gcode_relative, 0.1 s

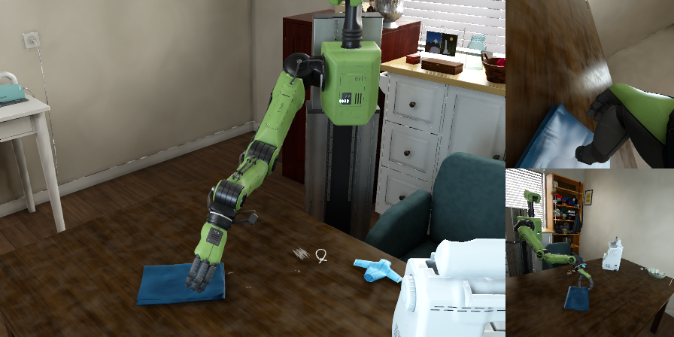R 707 -426 50, 2 -42 -91, 100 -1 3, 54, tips 15 12 124, 21 81 125, 4 82 125, -12 82 122. Camera 1775 -226 857, -90 -5 -42, -5 100 -2

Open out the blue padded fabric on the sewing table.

G91 G1 X2.1 Y2.8 Z-4.0 A0.0 B0.0 C0.0 S54.3
